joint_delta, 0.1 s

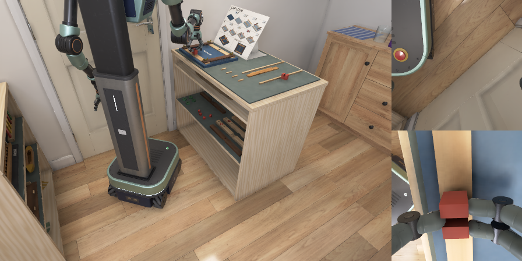R joints 22 -2 78 0 -101 46, 535 -221 854, -1 2 -100, 71 -71 -2, 19, tips 0 -19 129, 12 16 130, -12 16 130. L joints -32 4 66 0 -35 -89, 81 286 548, 0 6 -100, 3 100 6, 126, tips 0 75 145, 12 -74 147, -12 -74 147. Torso joints 797. Base. Camera -1069 -679 1480, 75 21 -62, 27 -96 0

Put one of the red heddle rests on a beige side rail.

R499500496500504500485t500507496i500495498m500494498 B500500500
